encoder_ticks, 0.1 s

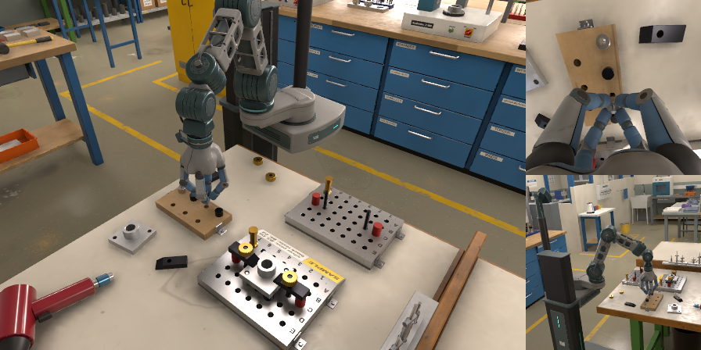R joints 97 -31 17 113 0 50 -109, 183 -487 67, 0 0 -100, 73 68 0, 16, tips 0 -18 156, 18 0 157, 0 17 157, -17 0 156. Torso joints 582. Base. Camera 838 -917 703, -57 56 -60, 70 72 0
3156,1690,2240,3337,2047,2613,810,16,0,-18,156,18,0,157,0,17,157,-17,0,156,582,0,0,2048

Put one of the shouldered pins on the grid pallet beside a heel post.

3149,1651,2188,3326,2048,2677,883,1,0,-1,147,-8,0,141,0,-10,140,8,0,141,582,0,0,2048
